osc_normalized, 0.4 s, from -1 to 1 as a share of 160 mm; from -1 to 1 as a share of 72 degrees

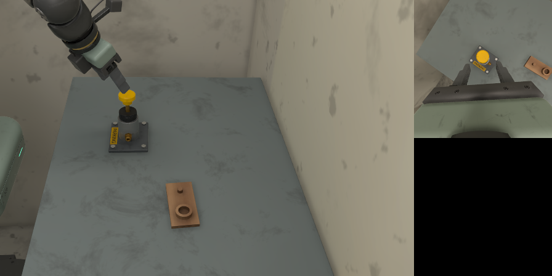R 390 59 175, 35 30 -89, 65 -76 0, 60. Base. Camera 485 -790 684, 11 78 -61, 99 -8 6

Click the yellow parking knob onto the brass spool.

[-0.051, -0.044, 0.106, 0.000, 0.000, 0.000, -0.09, 0.000, 0.000, 0.000]
